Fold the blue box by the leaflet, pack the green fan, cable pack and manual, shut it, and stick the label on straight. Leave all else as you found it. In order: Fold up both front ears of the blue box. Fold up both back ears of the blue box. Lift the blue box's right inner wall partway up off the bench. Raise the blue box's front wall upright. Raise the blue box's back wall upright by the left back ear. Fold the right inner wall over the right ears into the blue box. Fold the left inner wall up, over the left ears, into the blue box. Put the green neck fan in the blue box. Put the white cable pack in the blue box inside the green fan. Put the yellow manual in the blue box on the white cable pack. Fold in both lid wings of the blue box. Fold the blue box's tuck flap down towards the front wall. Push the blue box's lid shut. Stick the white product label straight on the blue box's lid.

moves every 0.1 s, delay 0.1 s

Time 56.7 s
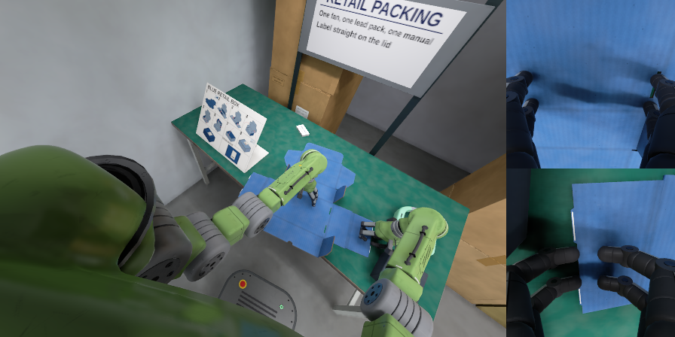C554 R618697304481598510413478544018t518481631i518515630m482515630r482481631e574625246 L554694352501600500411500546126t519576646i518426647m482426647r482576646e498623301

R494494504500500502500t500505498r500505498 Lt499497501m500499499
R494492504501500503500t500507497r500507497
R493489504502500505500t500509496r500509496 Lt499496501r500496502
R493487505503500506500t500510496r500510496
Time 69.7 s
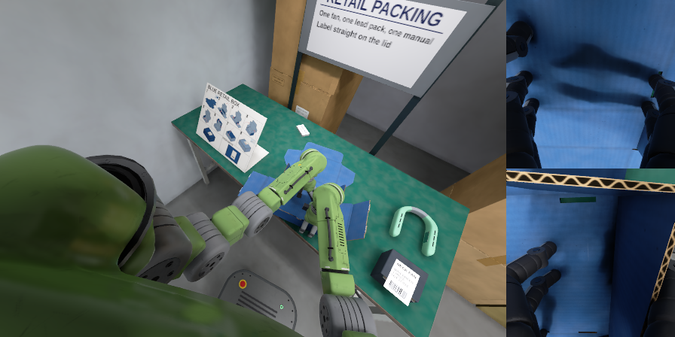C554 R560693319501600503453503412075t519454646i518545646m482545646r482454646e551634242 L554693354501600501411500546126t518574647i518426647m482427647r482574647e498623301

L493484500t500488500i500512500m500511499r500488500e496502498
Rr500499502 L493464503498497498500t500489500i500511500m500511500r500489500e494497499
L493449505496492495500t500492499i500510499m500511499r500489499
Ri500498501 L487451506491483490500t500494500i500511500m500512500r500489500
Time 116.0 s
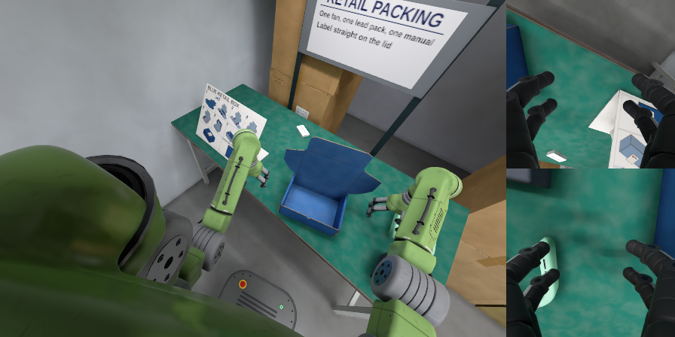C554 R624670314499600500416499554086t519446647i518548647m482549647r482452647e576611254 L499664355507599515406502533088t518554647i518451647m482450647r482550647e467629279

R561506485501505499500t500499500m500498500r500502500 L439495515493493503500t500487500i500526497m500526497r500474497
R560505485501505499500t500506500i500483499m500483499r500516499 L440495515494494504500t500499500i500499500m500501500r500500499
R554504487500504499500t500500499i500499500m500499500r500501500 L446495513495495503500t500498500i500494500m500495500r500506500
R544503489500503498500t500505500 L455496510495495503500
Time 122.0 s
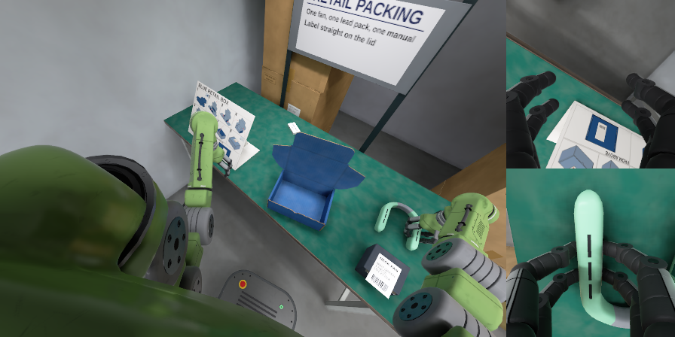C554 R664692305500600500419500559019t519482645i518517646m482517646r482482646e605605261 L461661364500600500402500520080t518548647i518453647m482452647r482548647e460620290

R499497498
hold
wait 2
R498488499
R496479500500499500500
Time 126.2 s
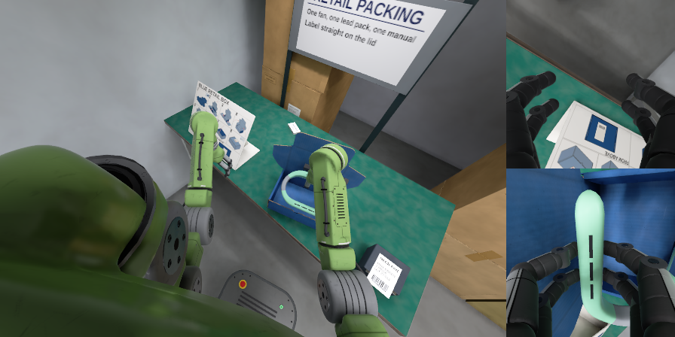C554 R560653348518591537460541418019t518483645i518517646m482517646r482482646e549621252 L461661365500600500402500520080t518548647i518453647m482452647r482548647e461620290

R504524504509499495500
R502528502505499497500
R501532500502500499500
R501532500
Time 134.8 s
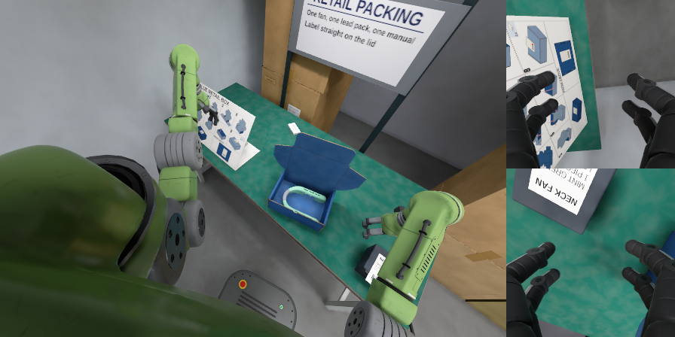C554 R613662294508600504406506533079t518452647i518547647m482547647r482452647e559619234 L447628400500600499423500436082t518549647i518451647m482451647r482549647e455586325

R541498465498529506500e513500503 L491476522501484501500e495476523
R532499472498522505500e512500503 L493482516501488501500e496485518
R518499484498513503500 L497490508501493500500e498494510
R507498493
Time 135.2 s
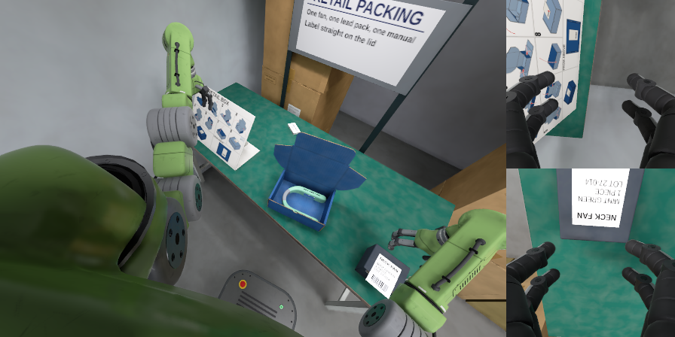C554 R628661280500600501424500565079t518452647i518547647m482547647r482452647e567618234 L443619409500600499438499421082t518549647i518451647m482451647r482549647e452575334

hold
L499499498
hold
hold
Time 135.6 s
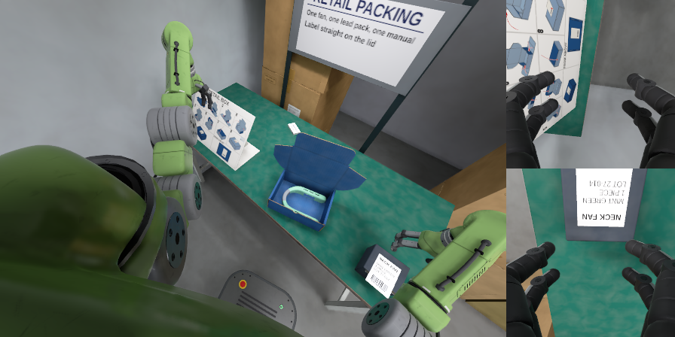C554 R628662280500600500426500567079t518452647i518547647m482547647r482452647e569618235 L443619409500600500439500421082t518549647i518451647m482451647r482549647e452576335

R501500500
hold
R500500500
hold
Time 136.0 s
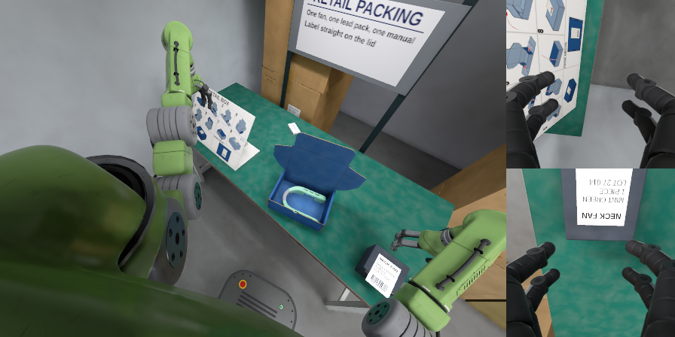C554 R628662280500600500425500567079t518452647i518547647m482547647r482452647e569618235 L443619409500600500439500421082t518549647i518451647m482451647r482549647e452576335

hold
hold
B501501497
B504506489
B510512477
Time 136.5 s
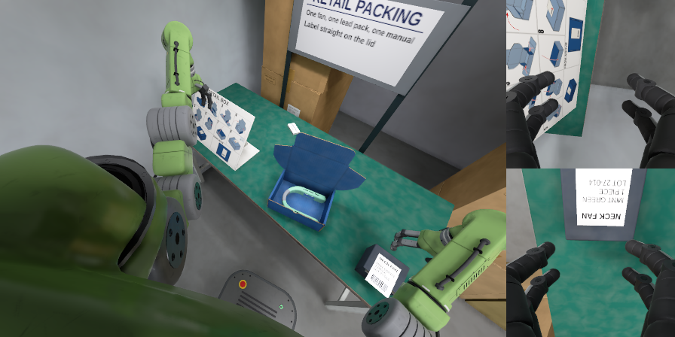C554 R628662281500600500425500567079t518452647i518547647m482547647r482452647e569618235 L443619410500600500439500421082t518549647i518451647m482451647r482549647e452576335

B515519464
B520525453
B524530443
B529534435
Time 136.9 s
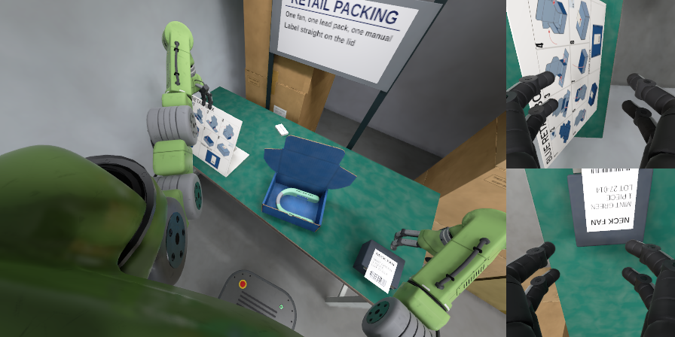C554 R628662281500600500425500567079t518452647i518547647m482547647r482452647e569618236 L443619410500600500439500421082t518549647i518451647m482451647r482549647e451576334

B532537428
B534539422
B535540419
B536541418
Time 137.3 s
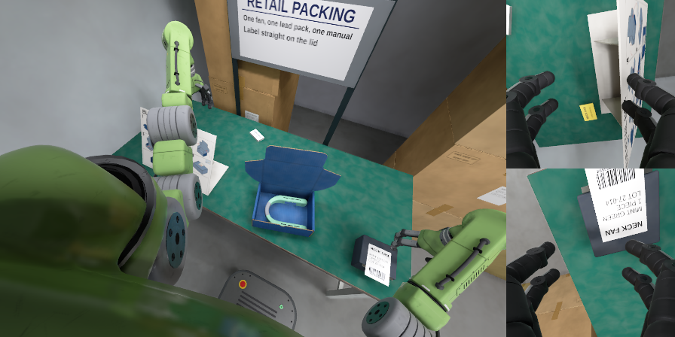C554 R629662281500600500425500567079t518452647i518547647m482547647r482452647e569618235 L444619410500600500439500421082t518549647i518451647m482451647r482549647e453576335

B536541419
B534539422
B531536428
B528533434
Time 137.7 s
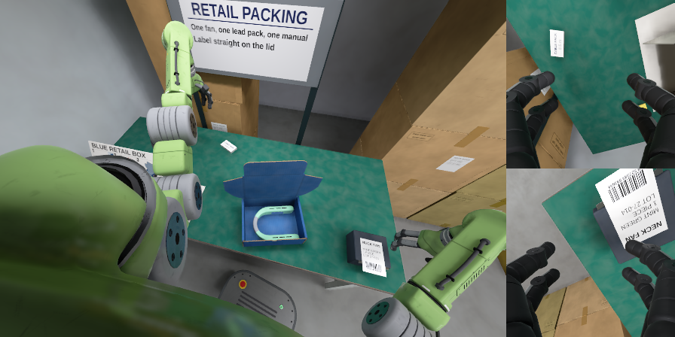C554 R629662280500600500425500567079t518452647i518547647m482547647r482452647e569618235 L444619409500600500439500421082t518549647i518451647m482451647r482549647e453576335

B525529443
B520524453
B515518465
B509512477
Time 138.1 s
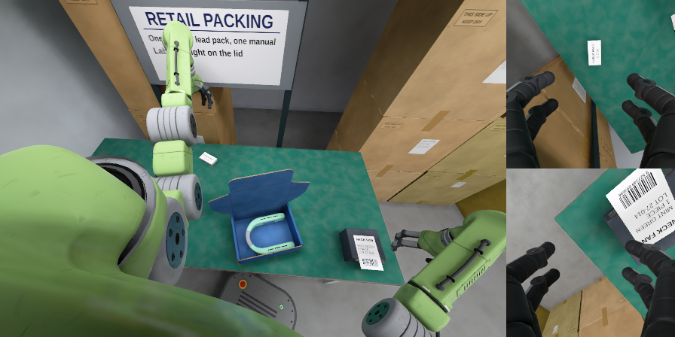C555 R629662280500600500425500567079t518452647i518547647m482547647r482452647e569618234 L444619409500600500439500421082t518549647i518451647m482451647r482549647e453576334

hold
hold
hold
hold
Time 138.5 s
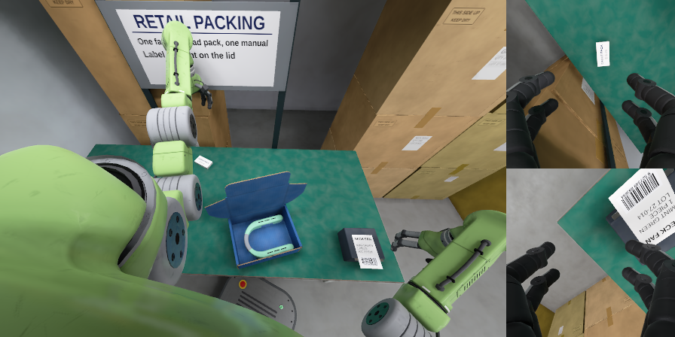C554 R628662280500600500425500567079t518452647i518547647m482547647r482452647e569618234 L443619409500600500439500421082t518549647i518451647m482451647r482549647e452576334

hold
hold
hold
hold
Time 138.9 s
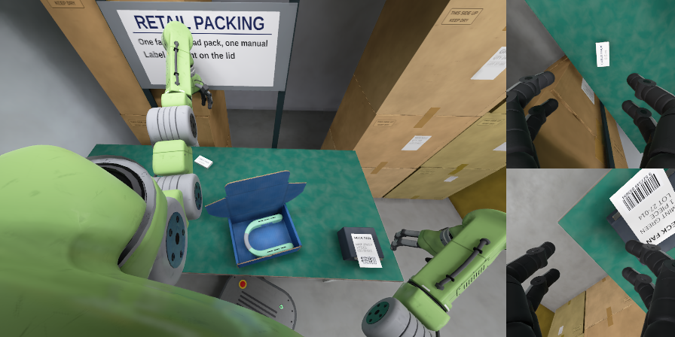C554 R628662281500600500425500567079t518452647i518547647m482547647r482452647e569618235 L443619410500600500439500421082t518549647i518451647m482451647r482549647e452576335

hold
hold
hold
L499511497500499500500
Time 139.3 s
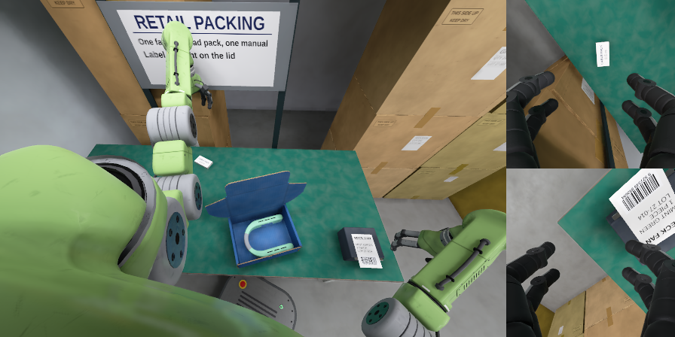C554 R628662280500600500425500567079t518452647i518547647m482547647r482452647e569618235 L443619409500600500439500421082t518549647i518451647m482451647r482549647e452576335

L496525496
L493541493500498500500
L492548492500497500500e497540492
L491554490500496500500
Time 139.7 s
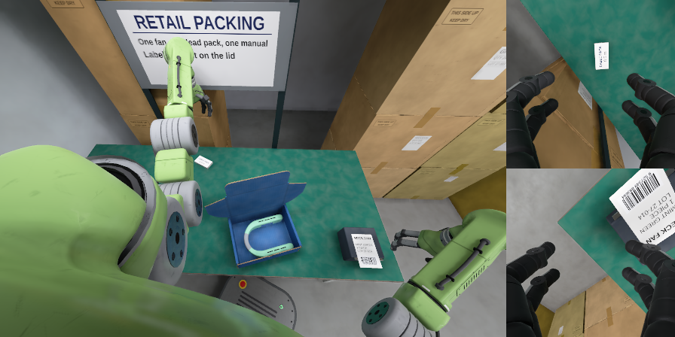C554 R628662280500600500425500567079t518452647i518547647m482547647r482452647e569618235 L441631408500600500441500419082t518549647i518451647m482451647r482549647e451582333

L491555491501496500500
L491554491501497500500
L491555490500497500500
L491555491500497500500
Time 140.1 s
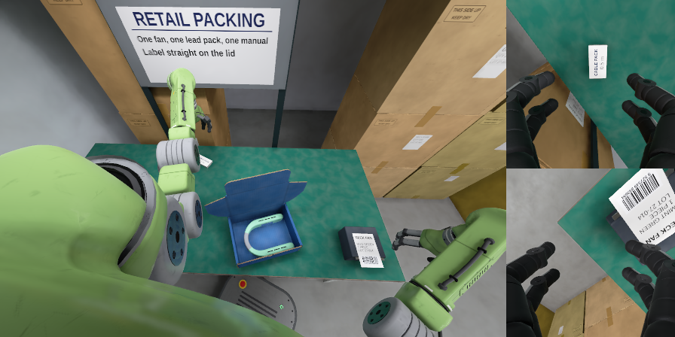C554 R628660280500600500425500567079t518452647i518547647m482547647r482452647e569617235 L438652405500600500445500417082t518549647i518451647m482451647r482549647e450597329

L492553492501497500500
L493544493501497501500
L495533493
L497517496501499500500
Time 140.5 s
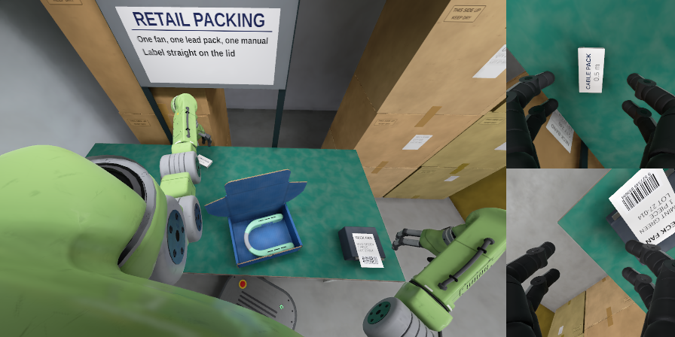C554 R628660280500600500425500567079t518452647i518547647m482547647r482452647e569617235 L434673402500600499449500414082t518549647i518451647m482451647r482549647e449607326

hold
hold
hold
hold
hold
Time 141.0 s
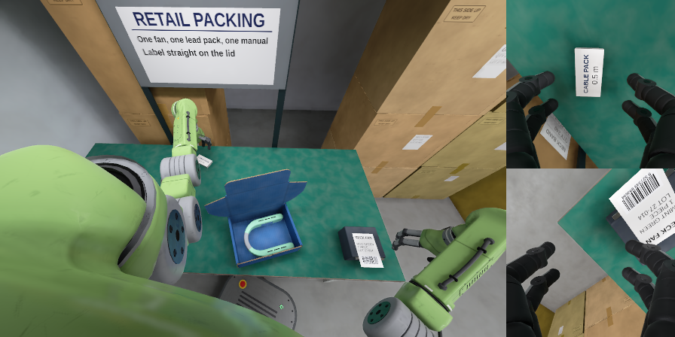C554 R628660280500600500425500567079t518452647i518547647m482547647r482452647e569617235 L434676401500600500449500414082t518549647i518451647m482451647r482549647e448609325

L500512500t500495500i500505500m500505500r500495500
L500525501
L500534501i500505500
L500533501i500505500m500505500r500495500
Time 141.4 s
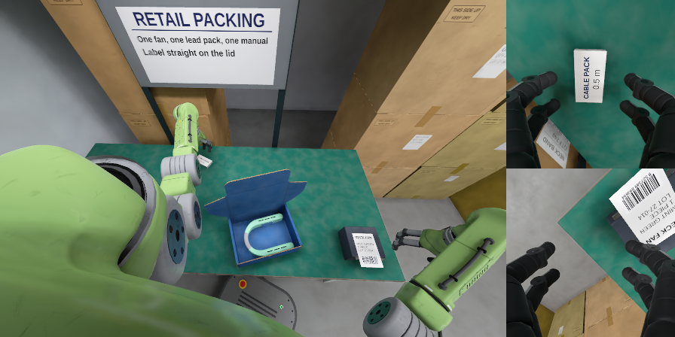C554 R628660281500600500425500567079t518452647i518547647m482547647r482452647e569617235 L434681402500600500449500414075t518546647i518454647m482454647r482546647e448610327

L500527499t500498500i500505500m500505500r500495500
L500518499t500498500i500505500m500505500r500495500
L500509498t500496500i500505500m500505500r500495500
Lt500495500i500505500m500505500r500495500
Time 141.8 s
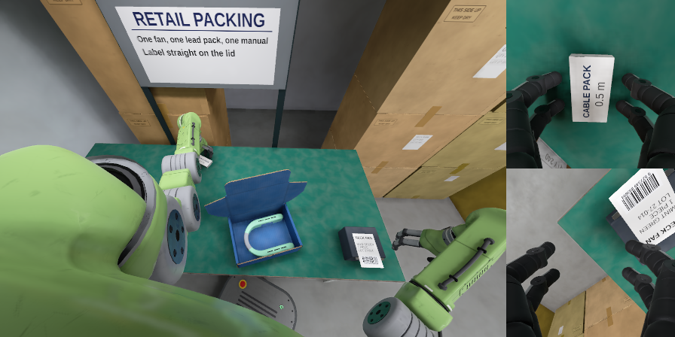C554 R628660280500600500425500567079t518452647i518547647m482547647r482452647e569617235 L434693402500600500449500414067t518543647i518460647m482460647r482540647e448611328

Li500505500m500505500r500495500
Lt500495500i500505500m500505500r500495500
Lt500495500i500505500m500505500r500495500
Lt500495500i500505500m500505500r500495500
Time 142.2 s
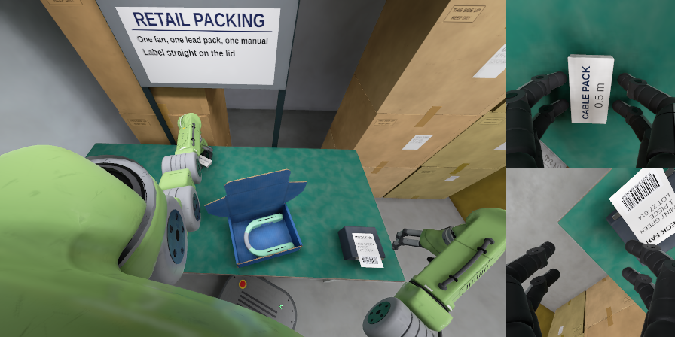C554 R628660281500600500425500567079t518452647i518547647m482547647r482452647e569617235 L434693402500600500449500414057t518538647i518465647m482465647r482536647e448611329

Lt500495500i500505500m500505500r500495500
Lt500494500i500505500m500505500r500495500
Lt500494500i500505500m500506500r500495500
Lt500498500i500505500m500506500r500495500
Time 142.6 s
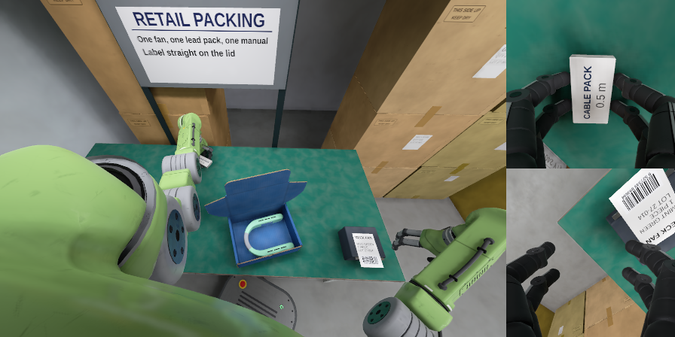C554 R628660280500600500425500567079t518452647i518547647m482547647r482452647e569617235 L434693402500600500449500414045t518531647i518470647m482470647r482532647e448611329

Li500500499m500501500r500494500
Lt500495499i500505499m500505499r500496499
Lt500491498i500510498m500510497r500490498
Lt500488497i500515496m500516495r500486496
Li500515496
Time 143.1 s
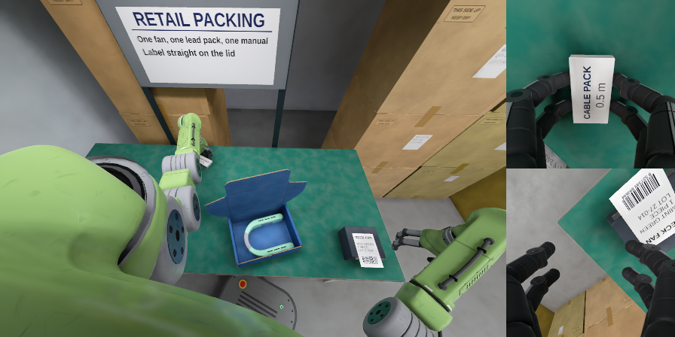C554 R628660280500600500425500567079t518452647i518547647m482547647r482452647e569617235 L434693402500600500449500414042t518529647i518472647m482472647r482530647e448611329

Lm500514496
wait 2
L500490499
L500481499
L501475499500497500500
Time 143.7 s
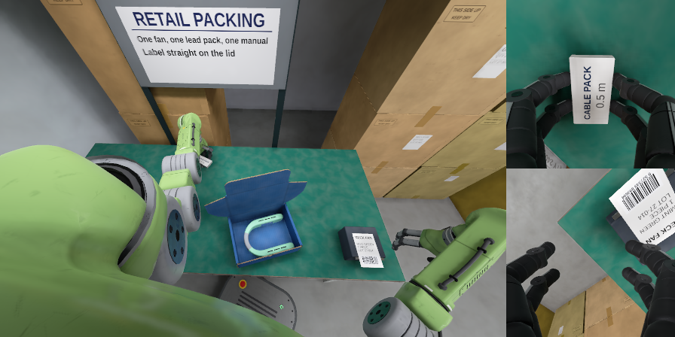C554 R628660280500600500425500567079t518452647i518547647m482547647r482452647e569617235 L434692402500600500449500414041t518529647i518472646m482473646r482529646e448611328

L503472498500493500500
L507463498500485500500e504497496
L510454497500477500500
L511449497499473500500
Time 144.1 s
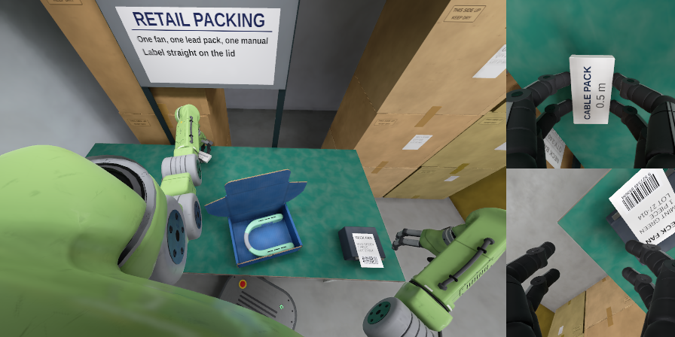C554 R628660280500600500425500567079t518452647i518547647m482547647r482452647e569617235 L435681402500600501459501409041t518529647i518472646m482473646r482529646e449610326

L512447497499471500500
L512447497499471500500
L512450497500472500500
L510457498500476500500
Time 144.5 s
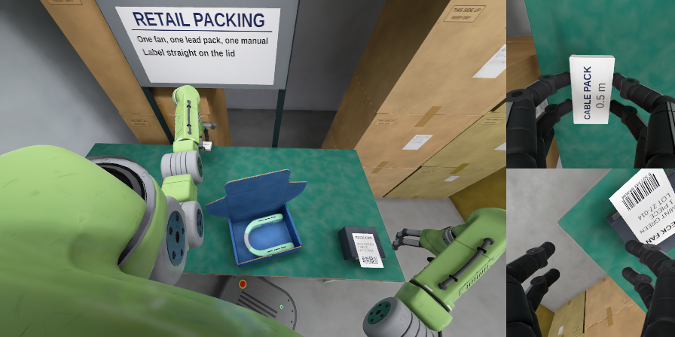C554 R628660280500600500425500567079t518452647i518547647m482547647r482452647e569617235 L440660401500600500497500400041t518529647i518472646m482473646r482529646e451603325

L507467498499482499500
L504480498499490499500
hold
hold
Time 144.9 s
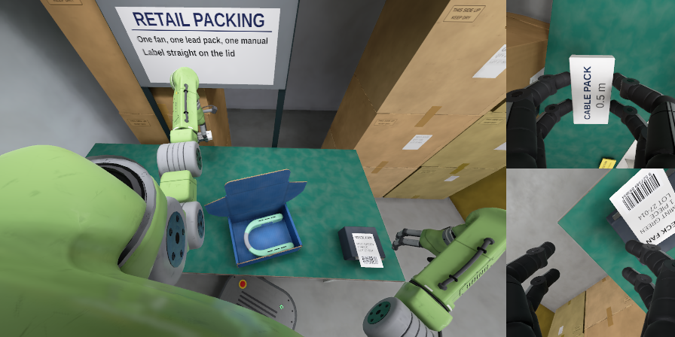C554 R628660281500600500425500567079t518452647i518547647m482547647r482452647e569617235 L443646401500600500523500403041t518529647i518472646m482473646r482529646e452595325

L500499499500500500500
hold
B495497500
B485493500
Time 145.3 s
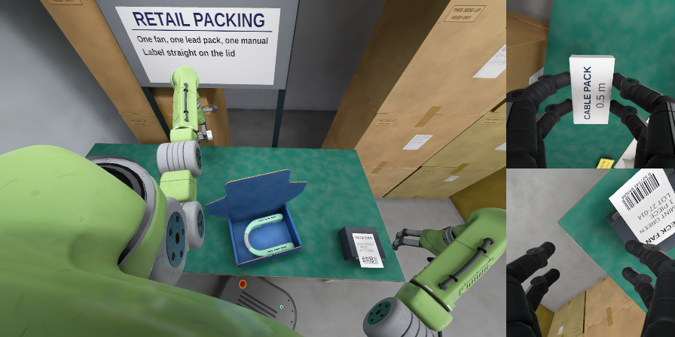C554 R628660280500600500425500567079t518452647i518547647m482547647r482452647e569617235 L443646401500600500524500403041t518529647i518472646m482473646r482529646e453595325

B473487501
B463482501
B454477502
B447474502
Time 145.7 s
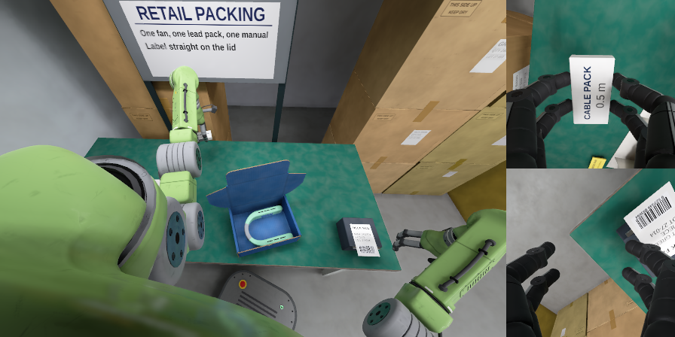C555 R628660279500600499425501567079t518452647i518547647m482547647r482452647e569616232 L443646399500600500524500403041t518529647i518472646m482473646r482529646e453595321

B441472502
B439471501
B439470501
B441471502
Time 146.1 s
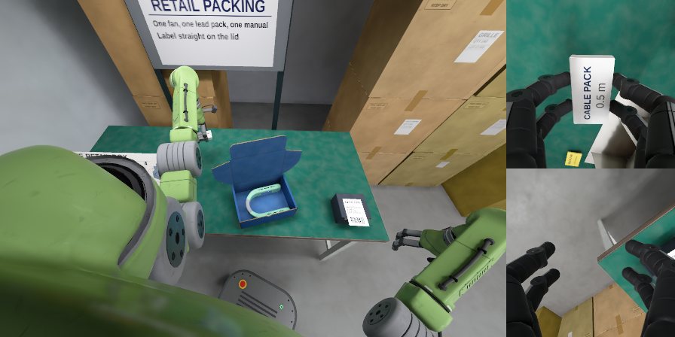C554 R628660280500600500425500567079t518452647i518547647m482547647r482452647e569617239 L443646401500600500524500403041t518529647i518472646m482473646r482529646e453595329

B445473502
B450476501
B457479501
B467484501
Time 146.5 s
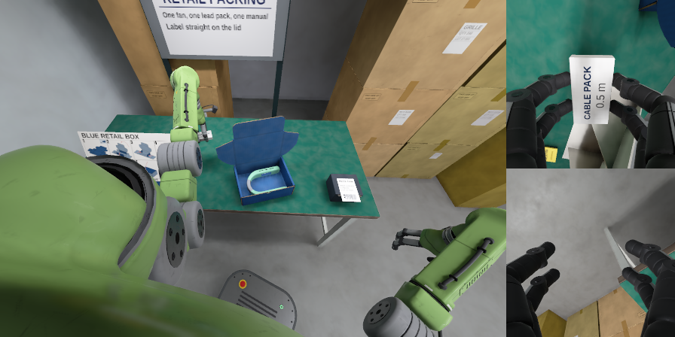C554 R628660281500600500425500567079t518452647i518547647m482547647r482452647e569617239 L443646402500600500524500403041t518529647i518472646m482473646r482529646e453595329

L499501502 B478489501
B489495500
hold
hold
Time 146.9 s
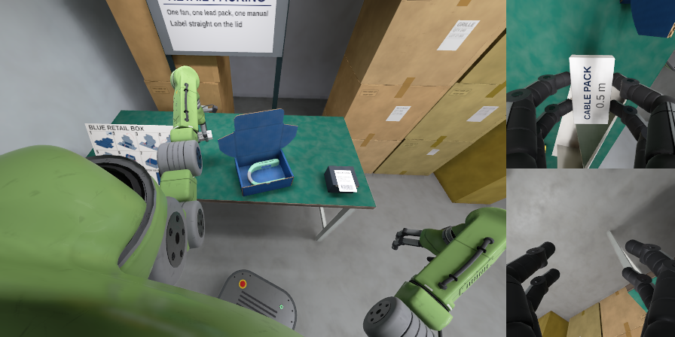C554 R628660282500600500425500567079t518452647i518547647m482547647r482452647e569617238 L443645402500600501524501403041t518529647i518472646m482473646r482529646e453595327

hold
hold
hold
hold
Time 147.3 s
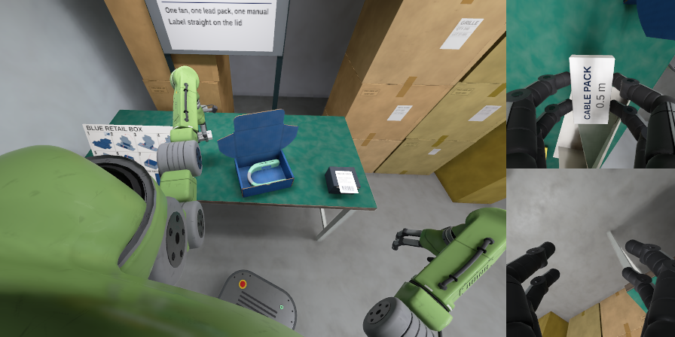C555 R628660280500600499425500567079t518452647i518547647m482547647r482452647e569616234 L443646401500600500524500403041t518529647i518472646m482473646r482529646e453595324

hold
hold
hold
L500501485500509500500
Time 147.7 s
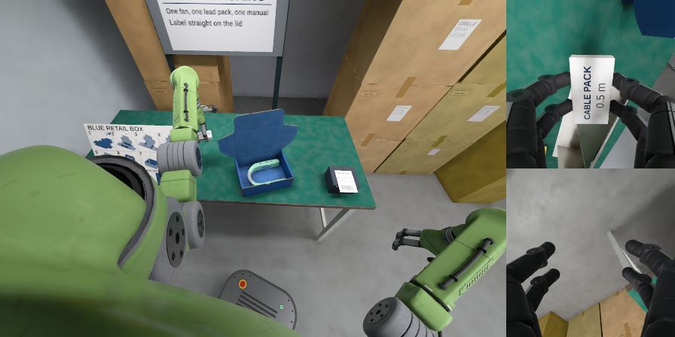C554 R628660281500600500425500567079t518452647i518547647m482547647r482452647e569617236 L443646401500600500524500403041t518529647i518472646m482473646r482529646e453595325

L500501468500519500500
L501502453500527500500
L502501447500530500500
L502503444499532500500
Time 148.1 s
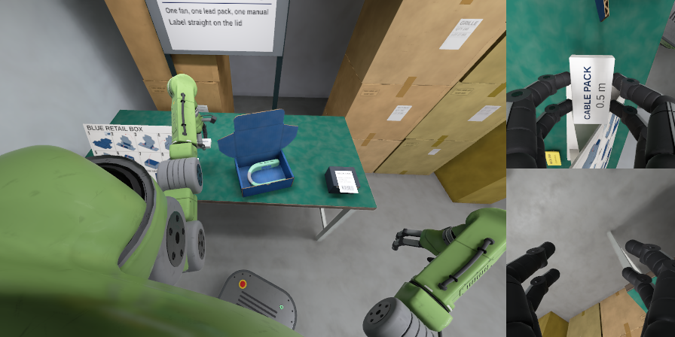C554 R628660280500600499425500567079t518452647i518547647m482547647r482452647e569617235 L443647390500600501502501400041t518529647i518472646m482473646r482529646e453600315

L505504447499533500500
L514506455499534500500
Re501499501 L527507464499533500500e511516468
L542509477498531500500
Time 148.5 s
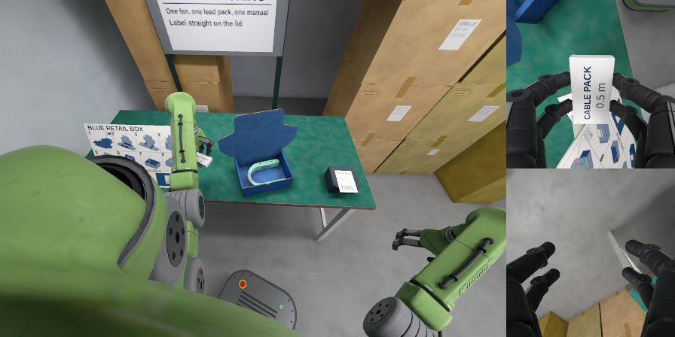C554 R628660281500600500425500567079t518452647i518547647m482547647r482452647e569617236 L447648369500600501451501413041t518529647i518472646m482473646r482529646e456608296

L553510489498528500500
L559510497499525500500
L561510500499523499500
L560510504500521499500
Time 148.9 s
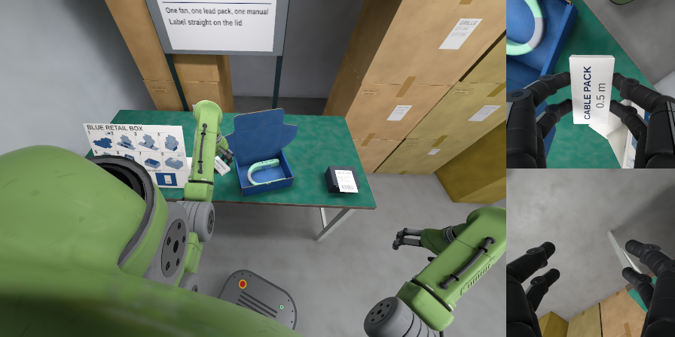C554 R628659281500600500425500567079t518452647i518547647m482547647r482452647e569616236 L469652364499600500422499437041t518529647i518472646m482473646r482529646e462612291

L558511507500519499500
L557512512500516499500
L556512516500514499500
L555513519500513499500
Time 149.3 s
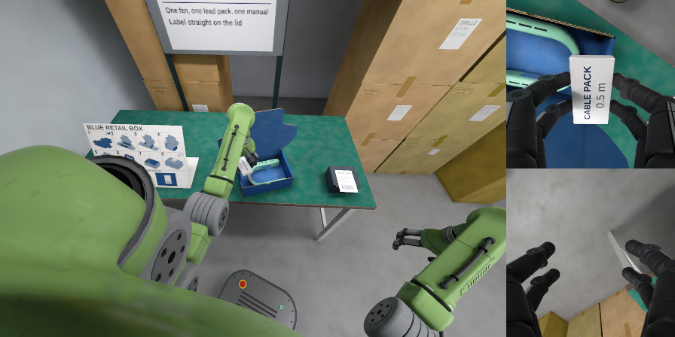C554 R628659281500600500425500567079t518452647i518547647m482547647r482452647e569616236 L493657368499600500409499459041t518529647i518472646m482473646r482529646e469613296

L553512520501512499500
L546510517501509499500
L536508512501507499500
L520504506501504499500
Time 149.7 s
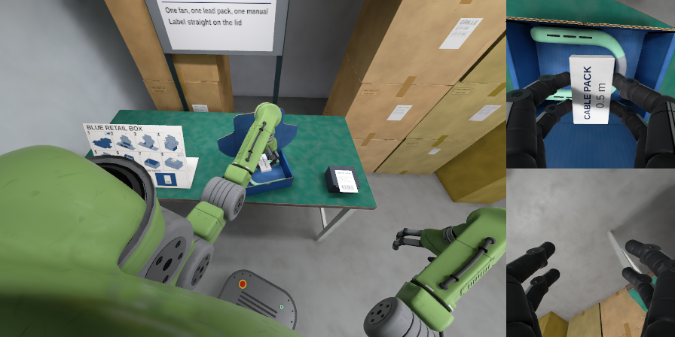C554 R628659281500600500425500567079t518452647i518547647m482547647r482452647e569616235 L511662375499600499404499473041t518529647i518472646m482473646r482529646e480612306

hold
hold
hold
hold
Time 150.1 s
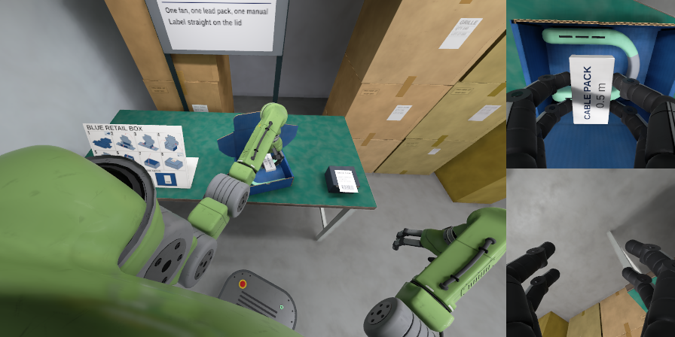C554 R628659280500600500425500567079t518452647i518547647m482547647r482452647e569616235 L517663376500600500403500477041t518529647i518472646m482473646r482529646e482612308

L499500500
L499500501
L498500501
L498500500
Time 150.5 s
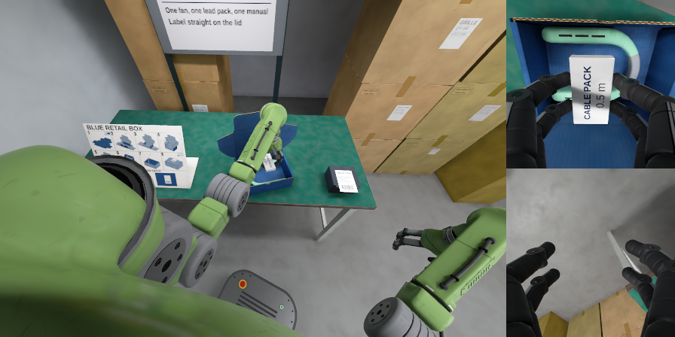C554 R628659281500600500425500567079t518452647i518547647m482547647r482452647e569616235 L517663377500600500403500476041t518529647i518472646m482473646r482529646e482612308

hold
hold
L503509501
L506521502
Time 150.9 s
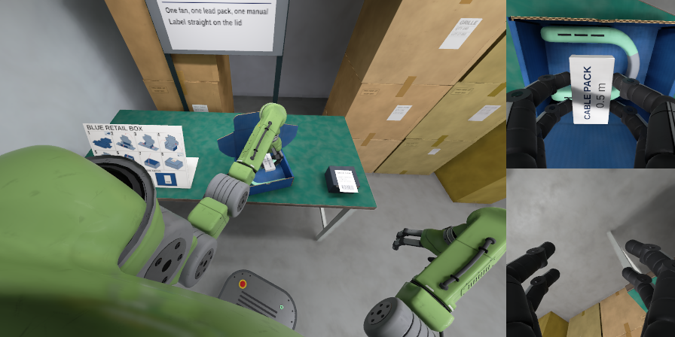C554 R628659281500600500425500567079t518452647i518547647m482547647r482452647e569616235 L516663377500600500403500476041t518529647i518472646m482473646r482529646e482612309

L506533502
L504540502
L502542501
L500540500
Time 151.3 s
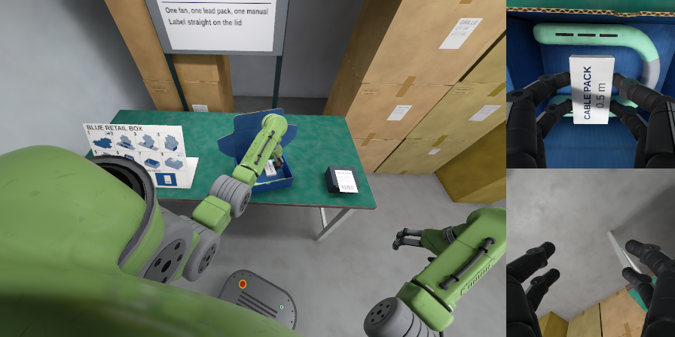C554 R628659281500600500425500567079t518452647i518547647m482547647r482452647e568616235 L519678378500600499403500476041t518529647i518472646m482473646r482529646e483616310

L499531499
L499521499
L500514499
L499511499
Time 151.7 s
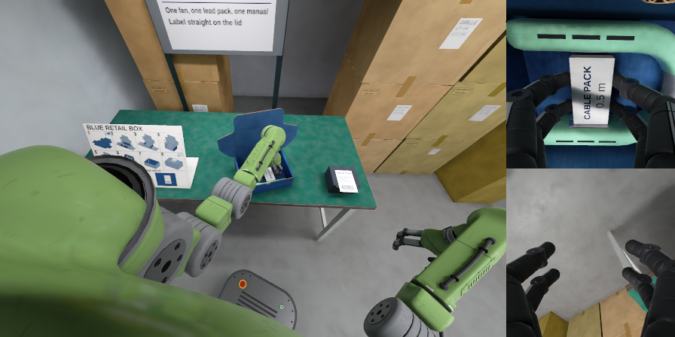C554 R628659280500600500425500567079t518452647i518547647m482547647r482452647e569616235 L519690378500600500403500476041t518529647i518472646m482473646r482529646e484619310

L499506499
hold
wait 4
L500499498
hold
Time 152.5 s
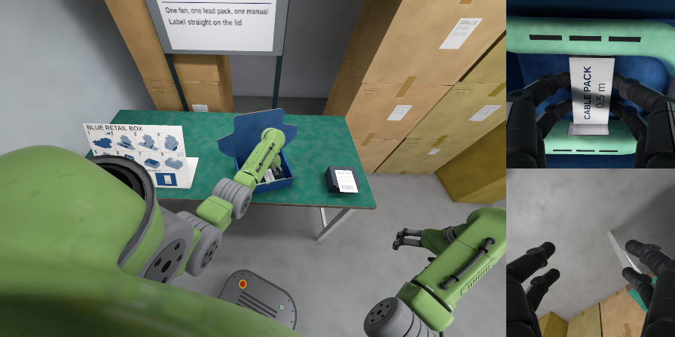C554 R628659280500600500425500567079t518452647i518547647m482547647r482452647e569616235 L519692378500600500403500476041t518529647i518472646m482473646r482529646e484620310

hold
hold
Lt500495499i500507499m500507499r500493499
Lt500499500i500501500m500501500r500499500
Lt500501500i500499500m500499500r500501500
